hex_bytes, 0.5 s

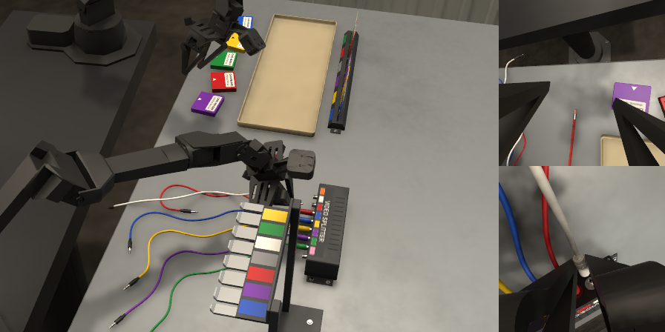R 100 936 889, 53 83 15, 19 -29 94, 10. L -100 814 1164, -41 89 -17, 41 35 84, 66. Camera 1818, 1 69 73, 100 -2 0

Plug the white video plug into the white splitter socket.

7C48068248087FD804FFF800800800800800800001
